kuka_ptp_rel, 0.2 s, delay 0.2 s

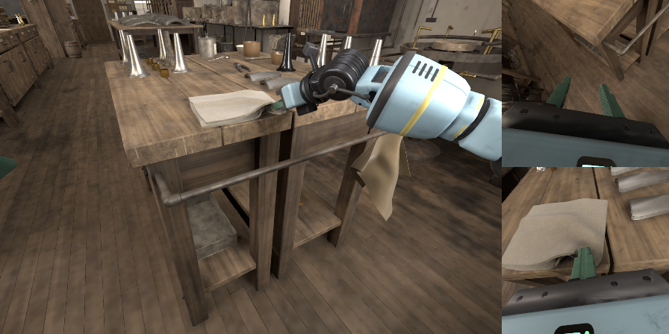R joints 134 60 -81 86 -114 47 28, 764 -403 871, 85 7 -52, 9 -100 1, 0. L joints 152 33 -72 118 -108 93 19, 553 85 983, 75 -17 -64, -63 -49 -60, 54. Torso joints 171. Camera 267 -43 1080, 73 -41 -55, -49 -87 0

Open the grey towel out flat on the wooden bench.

R: PTP_REL {A1 1.17, A2 -0.40, A3 0.63, A4 -0.19, A5 0.72, A6 1.65, A7 -0.56}
R: GRIP(0.5)
L: PTP_REL {A1 -1.24, A2 -0.33, A3 0.71, A4 0.07, A5 -1.23, A6 -0.39, A7 6.26}
